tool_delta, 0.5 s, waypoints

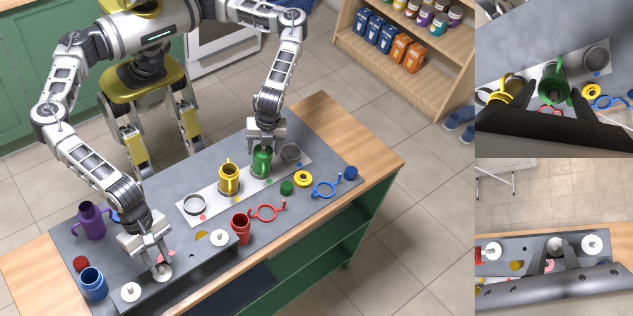R -143 1022 477, 31 89 -32, -73 1 -69, 31. L 120 1067 864, 0 100 0, 100 0 1, 68. Base. Camera 1185, 3 79 61, 100 -4 0

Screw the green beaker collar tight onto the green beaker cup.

R500500500 L500500483500500421500 B500500500
